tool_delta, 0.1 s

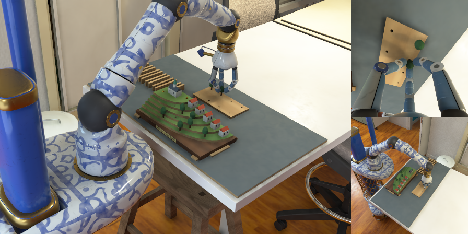R 196 815 1420, 1 100 0, 84 -1 54, 16, tips 0 -15 147, 15 9 147, -14 8 147. Base. Camera 864, 2 55 83, 100 -4 0

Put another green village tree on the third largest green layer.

R500500500500500500484t500505500i496498500m504498500 B500500500
